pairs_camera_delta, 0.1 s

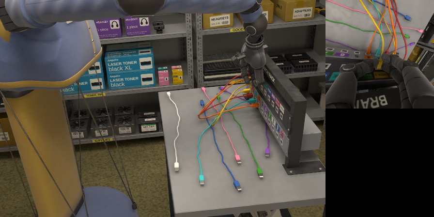R 337 -104 1437, 14 64 75, -31 -69 65, 5, tips 0 -14 175, 15 12 177, -15 15 179. Base. Camera 802, -7 -87 -49

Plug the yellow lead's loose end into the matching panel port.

position x=+0 y=+0 z=+0 grip=-5 thumb thumb_x=+0 thumb_y=+5 thumb_z=-2 index index_x=+0 index_y=-3 index_z=-1 middle middle_x=+0 middle_y=-8 middle_z=-3 | base forward=+0 left=+0 turn_left=+0.0
